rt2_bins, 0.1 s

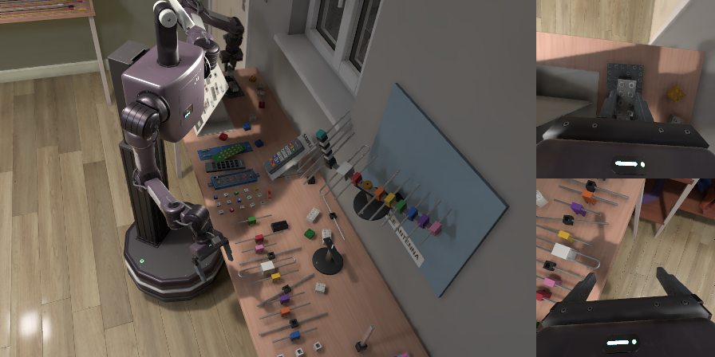R 436 -399 109, 45 -19 -88, -39 -92 0, 110. L -49 722 98, -18 19 -97, 73 69 0, 30. Base. Camera 797 -1141 1448, -20 66 -73, 92 37 9

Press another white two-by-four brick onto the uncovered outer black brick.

0 128 128 128 128 128 128 0 125 131 122 128 129 129 208 128 128 128
